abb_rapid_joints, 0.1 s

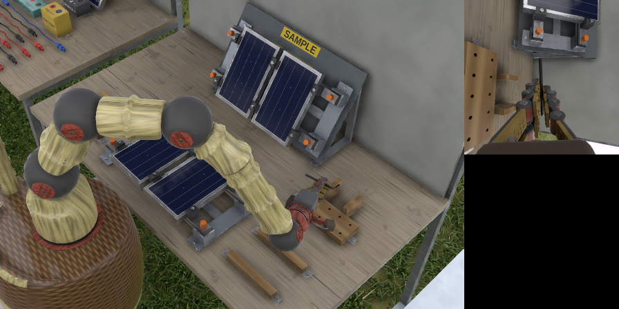R joints 49 28 49 75 99 66 120, 645 -330 164, 89 35 -30, 29 9 95, 3. Torso joints 309. Base. Camera -280 -1014 1475, 45 52 -73, 75 -66 0
MoveAbsJ [49.2,28.1,48.9,75.5,98.9,65.8,119.5], vmax, fine, tool0;
g_MoveTo 3.2;
Set_torso [309.3];
Set_base [0.0,0.0,0.0];

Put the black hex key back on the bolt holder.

MoveAbsJ [47.8,35.3,52.1,70.4,114.7,68.9,112.3], vmax, fine, tool0;
g_MoveTo 0.0;
